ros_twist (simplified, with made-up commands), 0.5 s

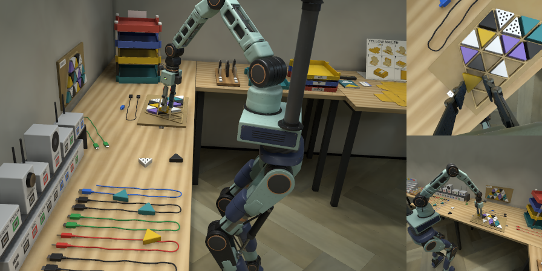R 501 -287 78, 10 -3 -99, -28 -96 0, 46. Base. Camera -25 1461 788, 17 -89 -43, -97 -22 7

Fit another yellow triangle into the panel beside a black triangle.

twist: {linear: {x: 0.001, y: -0.015, z: -0.037}, angular: {x: 0.00, y: 0.00, z: 0.00}}
gripper: {position: 0.042}
cmd_vel: {linear: {x: 0.000, y: 0.000}, angular: {z: 0.000}}
